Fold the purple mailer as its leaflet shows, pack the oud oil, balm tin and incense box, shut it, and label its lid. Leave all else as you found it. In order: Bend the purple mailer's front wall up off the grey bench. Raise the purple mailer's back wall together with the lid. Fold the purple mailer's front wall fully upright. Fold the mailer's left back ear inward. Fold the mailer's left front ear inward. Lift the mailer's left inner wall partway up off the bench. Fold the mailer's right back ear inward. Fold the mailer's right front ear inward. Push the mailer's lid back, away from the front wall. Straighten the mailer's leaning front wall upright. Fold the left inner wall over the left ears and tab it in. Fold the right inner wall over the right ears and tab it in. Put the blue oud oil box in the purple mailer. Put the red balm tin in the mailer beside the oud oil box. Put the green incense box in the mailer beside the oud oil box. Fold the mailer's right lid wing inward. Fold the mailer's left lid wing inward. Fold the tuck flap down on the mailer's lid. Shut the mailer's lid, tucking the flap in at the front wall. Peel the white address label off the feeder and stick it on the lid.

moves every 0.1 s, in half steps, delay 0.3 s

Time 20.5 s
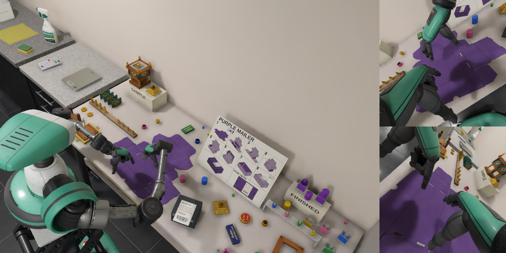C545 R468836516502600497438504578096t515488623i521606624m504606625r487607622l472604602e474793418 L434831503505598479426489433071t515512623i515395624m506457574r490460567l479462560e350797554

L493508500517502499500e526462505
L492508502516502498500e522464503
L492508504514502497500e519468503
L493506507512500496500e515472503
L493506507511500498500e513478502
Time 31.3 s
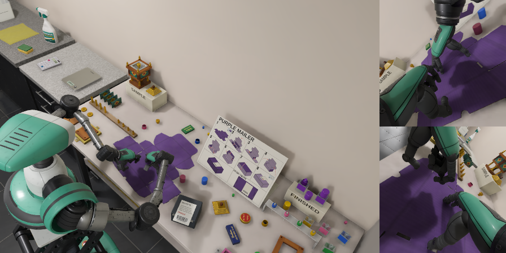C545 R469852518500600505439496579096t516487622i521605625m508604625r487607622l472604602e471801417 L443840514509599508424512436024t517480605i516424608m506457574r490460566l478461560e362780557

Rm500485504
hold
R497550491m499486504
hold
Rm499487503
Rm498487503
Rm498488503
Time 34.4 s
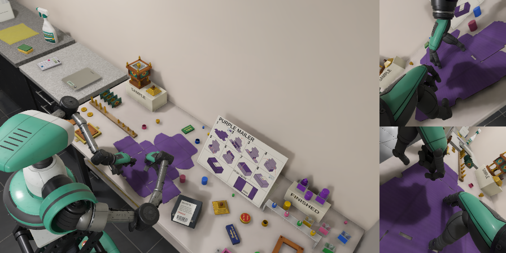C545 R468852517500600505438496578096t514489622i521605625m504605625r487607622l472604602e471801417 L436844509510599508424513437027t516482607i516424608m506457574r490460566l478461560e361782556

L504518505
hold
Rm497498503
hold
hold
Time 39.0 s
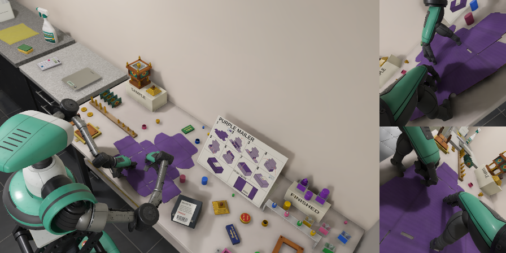C545 R469852517501600505438497579096t512490622i521605625m503607625r487607622l472604602e471801417 L437851510509599508422512438029t517485608i516424608m506457574r490460566l478461560e360786556

Rt510501501 L528474526t499491495
Rm503497503 L531474530t499491495
R496550495t510501501 L530478531
Rm504496503 L528482530t499495497
L522490524
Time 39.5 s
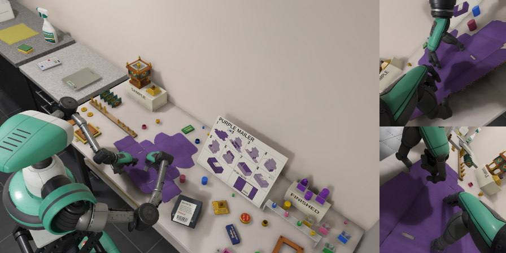C545 R469852517501600505439497579096t510490622i521605625m502608625r487607622l472604602e471801417 L439844512509599508422512438025t516480606i516424608m506457574r490460566l478461560e360783557

Lt499500500
Lt499502501
R494550491 Lt499503502
Rm502495503 Lt499503502
L499506504t499503501
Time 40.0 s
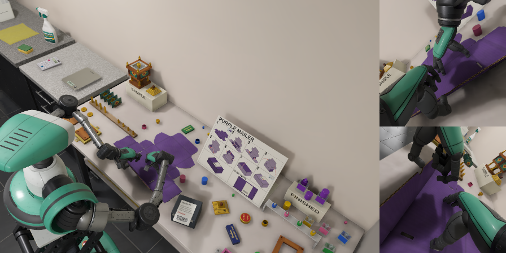C545 R469852517501600505439497579096t512490622i521605625m505608625r487607622l472604602e471801417 L443840515510599508423512438020t516476603i516424608m506457574r490460566l478461560e360780557

L492506497t499502501
Rm502494503 L482510488t498502500
L471514479
R494534491m501494503 L467506488t499501500
R495506489 L472484513t501501500e472484510
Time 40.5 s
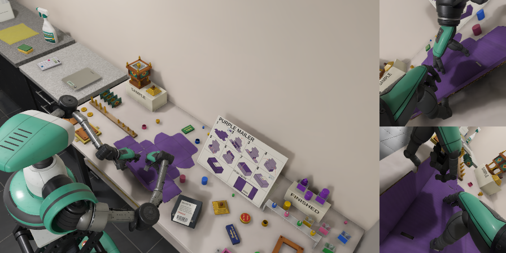C545 R469852517501600505439497579096t512490622i521605625m505608625r487607622l472604602e471801417 L442840514510599508423513437026t516481606i516424608m506457574r490460566l478461560e360781557

R497476491t508501501 L480466535e458468516
R501450496 L481456540t501500500
R491426489t497497501m500499500 L488456547499502502500
R472418474t495497500m499503498 L502456566497506505500
R455436466500508500500m499504498 L514456581494508506500
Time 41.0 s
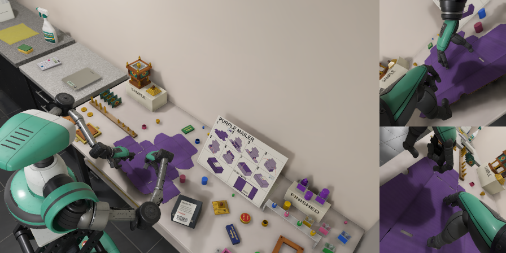C545 R468849516501600499438501579096t520491623i521605625m505603628r487607622l472604602e471800417 L435837516510599508423512437027t516482606i516424608m506457574r490460566l478461560e355779559

R448474466503522502500t498499500 L518456589494508506500
R447502468505534503500e504508436 L520456590496510507500
R447512468507538504500e501510436 L520456590496510507500
R445512466508540506500e496512440 L519456587496510507500
R444510468508540506500 L518456586496510507500
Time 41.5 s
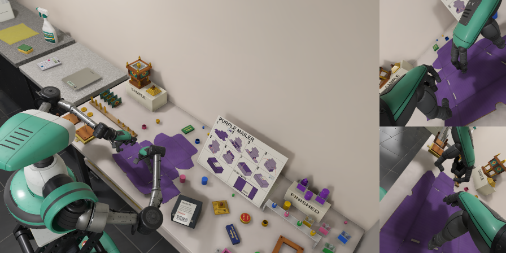C545 R459835510501600500447501585096t515488623i521605625m505606626r487607622l472604602e475795410 L436825534506600504419507442027t516482606i516424608m506457574r490460566l478461560e340771561

R443510470508538506500 L529454584496508507500
R443512470508538506500 L547456574494508508500e540478500
R446512469508540506500 L562458565493508510500
R447510468509540504500 L568458564495506511500
R447512468509540504500 L566458563495506511500
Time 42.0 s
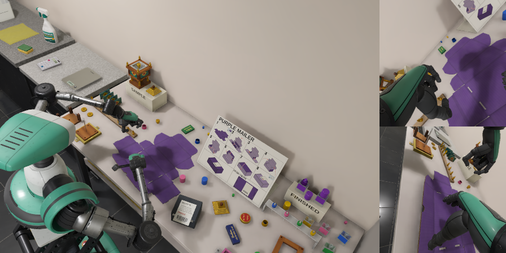C545 R445837502499600507479493598096t515488623i521605625m505606626r487607622l472604602e474799395 L441813556499600499414499449027t516482606i516424608m506457574r490460566l478461560e336766561

R446510469509538504500 L566456563495506511500
R458508477507530504500 L551466550497504508500
R479504488503516502500 L526484526
hold
hold
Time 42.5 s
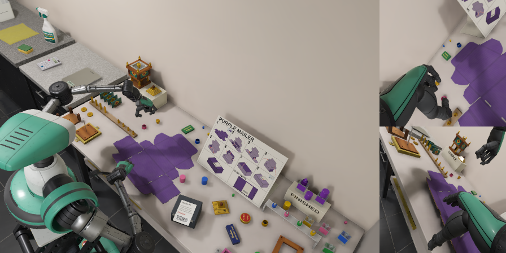C545 R431839494499599516514484598096t515488623i521605625m505606626r487607622l472604602e467807387 L458802572488599493412486455027t516482606i516424608m506457574r490460566l478461560e355761559

L497500501500500500500
hold
R500500500
Rt505503501i500503499m499501500
Rt533524502i501509496m499509498r500503499
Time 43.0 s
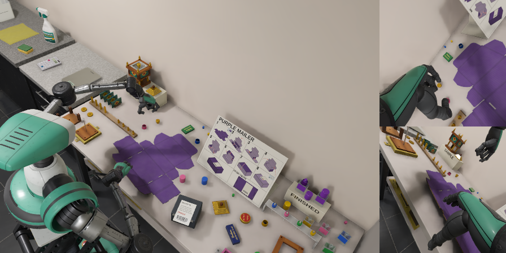C545 R430840493499599517518484597096t515488623i521605625m505606626r487607622l472604602e465809386 L459801574487599493412486455027t516482606i516424608m506457574r490460566l478461560e360761558

Rt556554489i503525486m500519495r499512496l498504497
Rt552580469i504531479m500532488r497524488l494507495
Rt515587454i504528478m501536480r496527484l491513489
Rt486563463i503515486m500520487r497519487l491515486
Rm500510491r498510492l494511489
Rt486512494i501505495m500506494r499508492 L500500500
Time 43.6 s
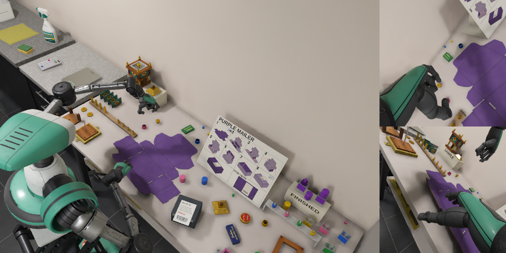C545 R430840493499599517518484597073t573538613i524626614m504627620r486620617l470606601e466809386 L459801574487599493412486455027t516482606i516424608m506457574r490460566l478461560e360761558

Rt492505498m500505496l498504496
Rm500502498l498505494 Lt500500501i500499502m500500501
Ri500500499 Lt502504508i500493510m500499511r500501505l501501501
Ri500500499 Lt502513515i501482516m499489532r499499524l502503513
Rt500501499i500500499 Lt500523515i503477513m498461546r496474550l499491538
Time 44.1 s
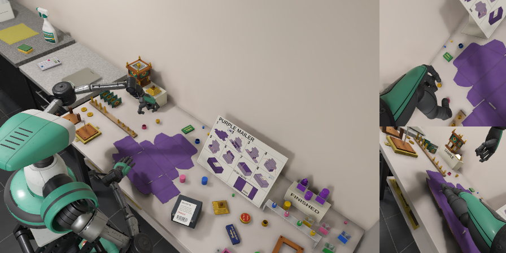C545 R430840493499599517518484597030t558602576i526641601m504653602r483643599l461618591e466809386 L459801574487599493412486455027t516482606i516424608m506457574r490460566l478461560e360761558

Ri500504495 Lt497524508i504483506m498441536r497443549l493458546
Lt500516502m499450517r499442528l491438528
Rt501500500 Lt499507499i502496500m500477502r501459504l495448504
Li501497499m500491499r501482498l499473492
Ll500490495
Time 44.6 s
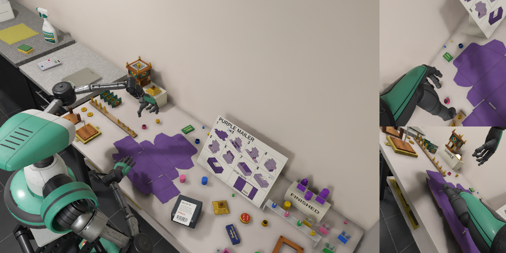C545 R430840493499599517518484597027t556604575i526639602m504653602r483644598l460621588e466809386 L459801574487599493412486455080t516505624i519399625m504421623r487436618l477450600e360761558

R498508499 L503500499t499492501i501507501m500504500r500503499l500505502
R492534497504502498500t498501500 L511502502t499486501i500513501m500512500r500511500l500510505
R488558497506504494500 L518504502499500502500t500484501i500515501m500513500r500511500l501508504
R484572495507504493500 L522506503499500504500t500487500i500512500m500512500r500512500l501506502
R486568496506504494500t501500500e475524483 L522506503t500494500i500505500m500511500r500511500l500507501
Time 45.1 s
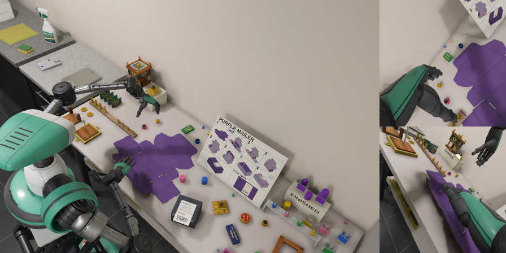C545 R430840493499599517518484597028t557603575i526640601m504653602r483644598l460621588e465810386 L460801574487599493412486455096t515510623i521397624m504395625r488395622l472399604e360761558

R487550494505502496500e484514487 L521506504499500502500t500495500i500505500m500505500r500504500l500506501
R493532493 L521506504499500502500m500505500r499505500l499501499
R496526492t499500500l501500500 L521504504t500494500m500499500l499498499e527494489
R497526493t498501500i501503496 L522504503499500502500t500499500m500501500r500500499l499496498
R496524495t499500500i501503496 L522504503499500504500m500501500r500501500l499496499
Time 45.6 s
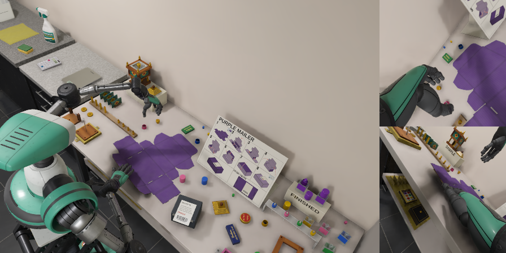C545 R427855492504598522520478596028t557603575i526641601m504653602r483644598l460621587e459815382 L465803575485599492412483455063t515492624i521414625m504414625r488413622l473416611e367761556

R498520496i501502496l499500500 L522504503l499497498
R498518499i500502496l499500500 L523506505499502502500l499497498
R498516499t500501500i500502496 L518504505499502502500
Ri500502496l500500499 L511502502
Ri500502495
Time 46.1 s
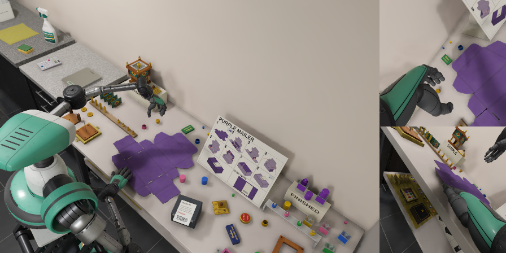C545 R426861491505597522520477595029t556604575i527642598m504653602r483644598l461620589e457817380 L470804575482598491413480455058t515489624i521416625m504416625r487415622l473417611e375761552

Rt496501500
Rt494502500i500500497l499503496
R500502500t502499500i500500501m501498502
Rt497501500m501498503l499504495
Rt500501500i500499503 L498500499
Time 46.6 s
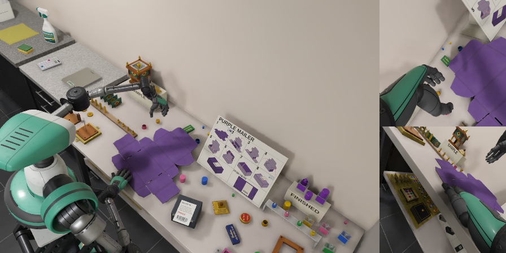C545 R425863491505597523520477595031t556604574i527644595m504655600r483645598l461618591e457817380 L473804576481598491413479456058t515489624i521416625m504416625r487416622l473417611e379761550

Ri500499502m501497504 L496498495
Rt502500500i500498502
Rt500500501i500499501
Rt501499500m501497503
Rt501499500
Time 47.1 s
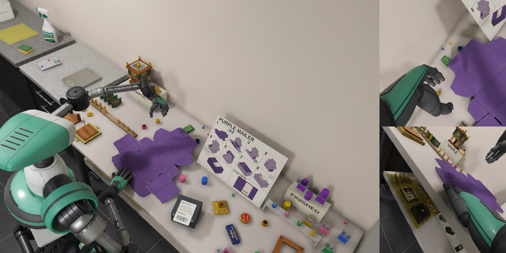C545 R426863491505597523520477595030t554605574i527644596m504655600r483645597l460620589e457817380 L473804575481598491412479456058t515489624i521416625m504416625r487416622l473417611e378761550

Rt501500500 L502506501
Rm500497503 L508532506501500498500
L517562511502500497500
Rm500496504 L522578514501500496500
L523580515502500494500
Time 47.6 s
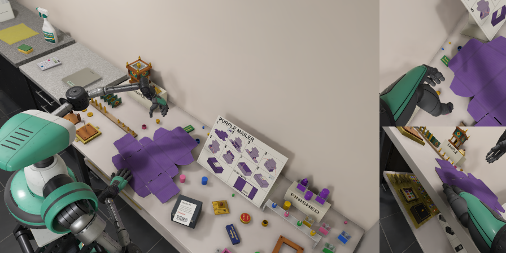C545 R426863491505597523520477595030t556604574i527644597m505654601r483645598l460620589e457817380 L472805575481598491412479456058t515489624i521416625m504416625r487416622l473417611e378761550

Rt501500500 L522580514503500495500
Rm500496505 L521576512503500495500
L515564510501500498500
Rt498500500 L510552507499500502500
Rt499500500 L507546504
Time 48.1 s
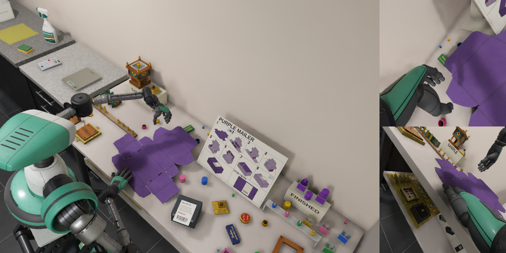C545 R426863491505597523520477595029t556604574i527643597m504654601r483645598l460620589e457817380 L478823579485599492412483456058t515489624i521416625m504416625r487416622l473417611e383770548

L503544499498500503500
L487528487498500506500e495504504
L472512470497500508500e465492532
L470496473497500508500
L481488485497500505500
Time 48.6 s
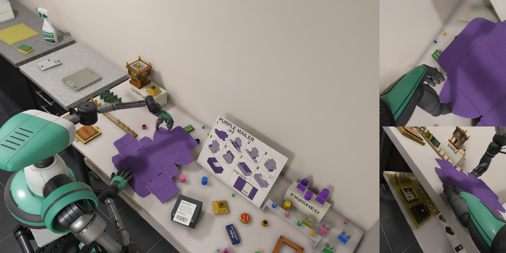C545 R426863491505597523520477595029t555604574i527643597m504654602r483645598l460620589e457817380 L480837580484598491412481456058t515489624i521416625m504416625r487416622l473417611e390777541

L493490493498500503500i501504500
hold
Li501507500
Rm498497503 Li501507501
R505502503m497497503 Li501508501
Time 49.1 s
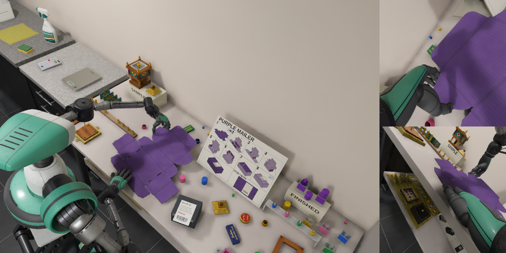C545 R425863491505597523519476595029t555604574i527643597m506653603r483645598l460620589e457817379 L475837576479597490413477456060t515489624i520412625m504416625r487416622l473417611e384775546

R521502516
R537502531 Li501508500
R547502538m496498502 Li501507500
R548500539
R548502539 Li500506500
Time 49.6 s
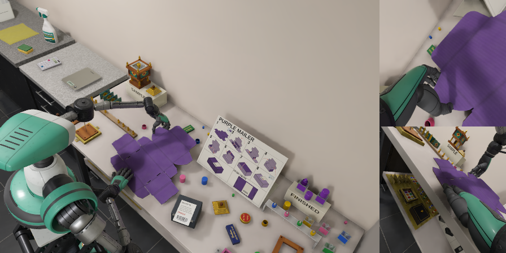C545 R427863492505597524519476595029t555604574i527643597m506652603r483645598l460620589e457817380 L475837576479597489413476456058t515489624i521416626m504416625r487416622l473417611e384775546

R548502539m494498503r499500500
R543508536
R537514531m494497503e513496530 L498496496
R531518530m494497503e509496530 L484472487i500504500
R528520526m495497504l500502497e506498528 L470444476i500503500
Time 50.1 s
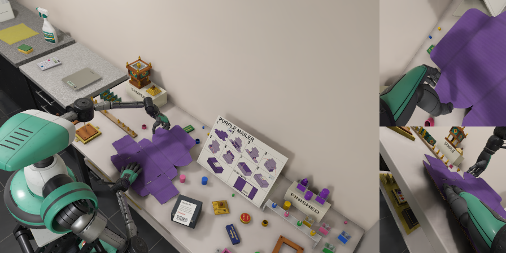C545 R437863501505597524519476595029t555604574i527643597m506653602r483645598l460620588e460816387 L475837576479597489413476456057t515489624i521418625m504416625r487416622l473417611e384775546

R521516516m496496505 L455430466499504497500
Rm496496505 L450438463499508497500
R508512503i498499502 L466462475i501505500
Ri498498502m497496504 L486488488
Ri498499501m497495506
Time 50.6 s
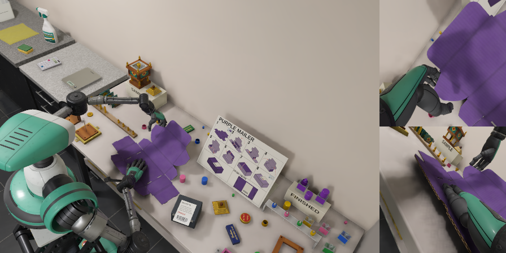C545 R444865508506596526518474595031t555604574i528645596m503656600r483646596l461620588e462815391 L469826571481598490412478457059t515490624i521416625m504416625r487416622l473417611e375770552

Ri498500500m498495505r499498502
Ri498498502 L497500498
Ri498497503 L478476483500506500500
Rm498493507r499498502 L457452467501510498500i501505501
Rm498493508 L437444454502514497500
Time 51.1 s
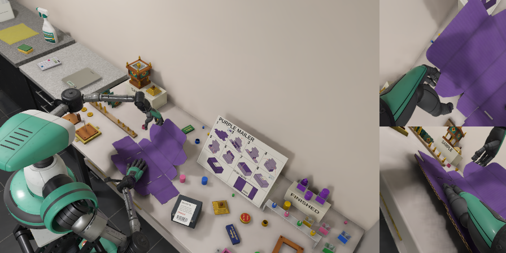C545 R444865508506596526518473595031t555604574i527645595m503656599r483646596l461620589e462815391 L466822568481598491412478459058t515490624i521417625m504416625r487416622l473417611e369768555

Ri499497503r499498502 L430452449501518496500e419480521
Ri499497503m498493508 L438472457501520496500i500503500
Ri499497504m498492508r499498503 L451488465501522496500
Ri499497504m499492508r499498503 L458498472499522494500
Rr499498502 L460500476499522494500i499502499
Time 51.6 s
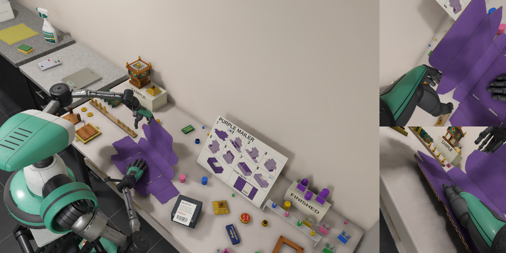C545 R444865508506596526518473595030t555604574i527644596m504655600r483645597l461620589e462815392 L452812559483598494407482468057t515490624i522419626m504416625r487416622l473417611e355764560

Rm499492509 L462506477499524494500i499501499
Rm499492509 L465514480501524496500
L469518482499524497500i500501500
L471518483499522497500
Rr498498502 L483512489499516497500
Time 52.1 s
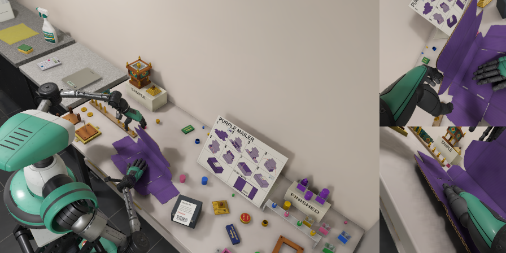C545 R444865508506596526518473595030t555604574i527643597m504654601r483644598l461620588e462815392 L442812552488599499402488487057t515490624i521418625m504416625r487416622l473417611e341765561

Rm499491509 Li501500500
Ri499498502 Li501499500
L502502501
L502502501
Rm499491509r499498502 L500504500499500502500i500498500
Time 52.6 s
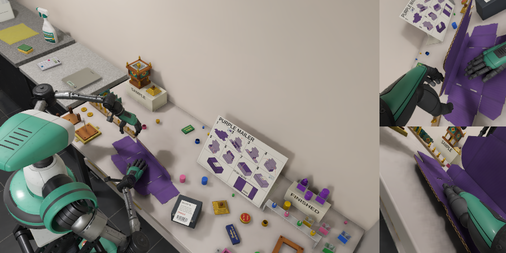C545 R444865509506596526518473595029t555604574i527643597m504654601r482644598l461621588e462815392 L437814549490600501400490500057t515490624i521419625m504416625r487416622l473417611e334767561

L497514498499510502500
L490524493499518502500
Rr499499501 L487528491499524502500i500499501
Ri499499502 L487530491499524502500
Rm500491510 L490528493499524502500
L494528494499522502500
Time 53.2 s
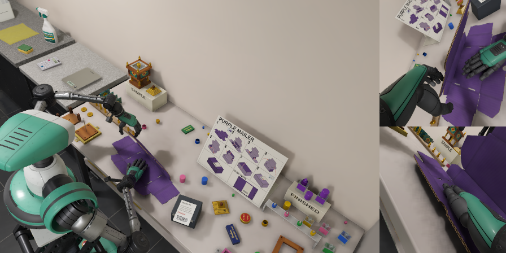C545 R444865509506596526518473595029t555604574i527643597m504654601r482644598l461621588e462815392 L436816548490599501401490506058t515490624i521416625m504416625r487416622l473417611e333768561

Ri499497503 L496528495500522500500i501501500e500504500
Rr498499502 L499528494500522500500e504502501
Rm499491509 L503534495500528500500
Ri499499501 L508542496499534502500i500501499
Rr499499501 L516544498501536503500
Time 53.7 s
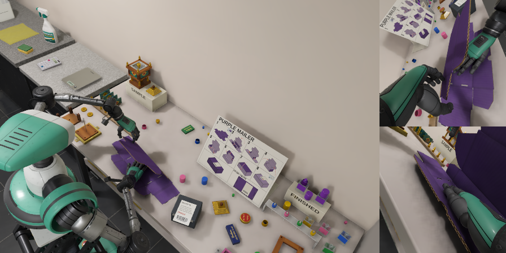C545 R444865508506596526518473595030t555604574i527643597m504654601r483644598l461621588e462815392 L433823546489599503404489527059t515490624i521416626m504416625r487416622l473417611e332770561

Rr499500500l499502497 L522538503503536507500
Rm499490510 L527532503504534508500
L527528503506528509500i500496501
Rr499500500l500502497 L518522502504518505500i500492501
R506514499 Li501489501
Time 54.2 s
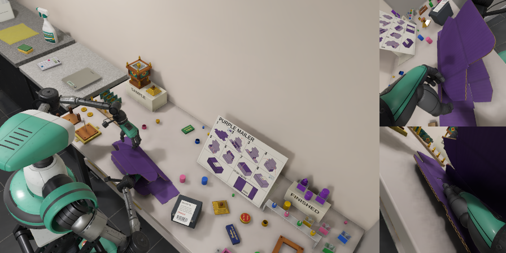C545 R444865509506596526518473595030t555604574i527643597m504654601r482645598l461621588e462815392 L435833545488599506416487553056t515490624i521421625m504416625r487416622l473417611e339774561

Li501485501
Rr500500499 Li501483501
L498510499502496501500i501481501
Rr501499501 L491500499500488500500i501480501
L482490498497478498500i501478501l500497499
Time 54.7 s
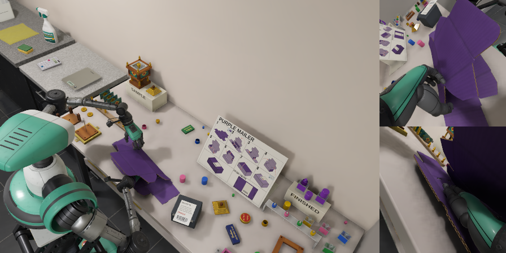C545 R444865508506596526518473595030t555604574i527644597m504654601r481645597l461621588e462815392 L439835546487599510425483564053t515490624i521426624m504416625r487416622l473417611e346775561

Rm499489511r501500501 L481476497495468497500i502479500
L482464495496464495500i502483499
Rm500489511 L483460501498462496500i501495499e457476500
Rr500500499 L486460503499464497500i501502500
Ri500499501r500501499 L494466506498470499500i501506501
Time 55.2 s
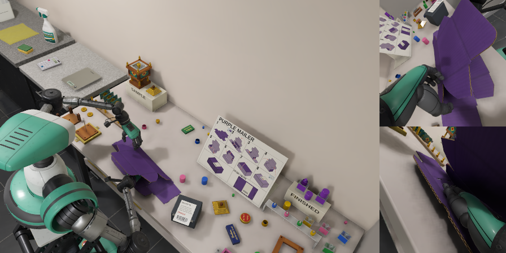C545 R444865508506596526519473594029t555604574i526643597m504654601r482645597l461621588e462815391 L436833546488599507416486553063t515490624i521407626m504416625r487416622l473417611e340774561

Rr500499500 L500472507500476500500i500509501
Rr500499501 L506476509500478500500i500510501
L508476510500478500500i500510500
L509476511500478500500i500508500
L514476512500476500500i499506500
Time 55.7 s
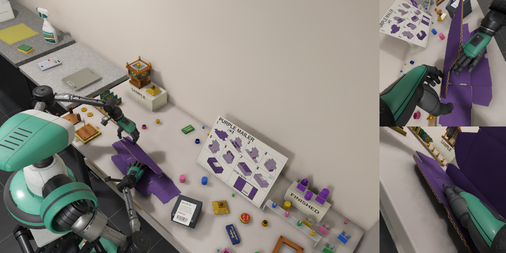C545 R444865508506596526519473594029t555604574i527643597m504654601r482646596l461621588e462815392 L433824546489599502405489529064t515490624i522405625m504416625r487416622l474417611e332770561

L517478514501476503500i499505500
L521480516501476503500
L527480520501476503500
Ri499499500 L534482525501474503500i500501500
Rm499488511 L539484528499474504500i500499500
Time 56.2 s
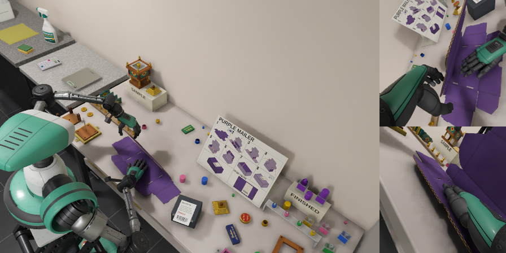C545 R444865508506596526519473594029t555604574i527643597m505654601r482645597l461621588e462815392 L436817548489599500401489506058t515490624i521417626m504416625r487416622l474417611e333768561

Ri499499501 L542484530499474504500i500498500e543484500
Ri500501500 L545482537500476500500
Rm499488512 L546478542502480494500
Ri500499502m499487513 L530454541503492488500
R501510498i500499501m499487513 L510430533504504486500
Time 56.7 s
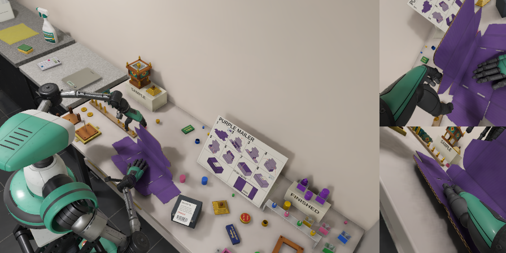C545 R444865509506596526519473594029t555604574i526643596m504653601r482645597l461621588e462815392 L444812554486599497402486484057t515490624i521418625m504416625r487416622l474417611e343765561

R498486496m499488513 L482432510503518488500
R495460497m499488512 L461450486500526493500
R492440497 L452462475501530496500
R492432497m500493506 L449460471501532496500
R496434488m501508492 L450460470499532494500
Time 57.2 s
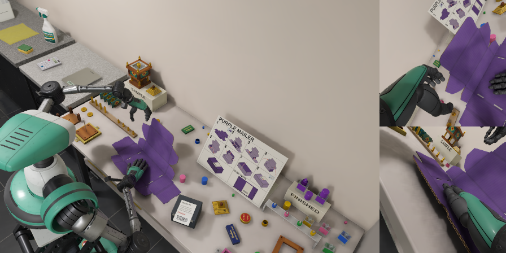C545 R444864508506596526519473595029t555604574i526643597m504653602r482645597l461621587e462815392 L450801562494600498403494478058t515490624i521417625m504416625r487416622l474417611e344762561

R500440478m501511489e519468489 L452466471498530496500e457494496
R503444473m501511489 L469498475497530498500e473498497
R505444474497500501500m500505495 L487530480496530499500
R499446476491502503500 L499552483493530503500
R495442478482506505500 L500554486493530503500
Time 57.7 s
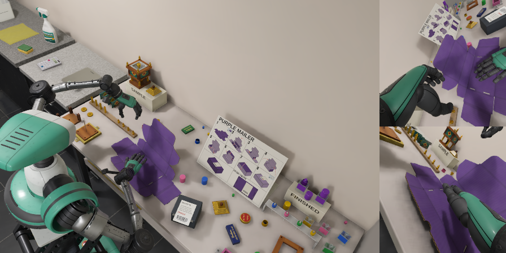C545 R443848506505597522520477595027t555604574i526643597m504648607r482645597l461621587e467810392 L437790555499600499400499508058t515490624i521417625m504416625r487416622l474417611e331762561

R490440479480508506500 L498552484494530501500
R490442482480508506500 L497552483494530501500
R494462487486506503500 L497550483496530502500
Rl499502497 L501554484496530502500t500497500i500503500m500503500r500503500l499495498
Rl499503496 L516572479495532504500t500496500i500502500m500501500l499500498
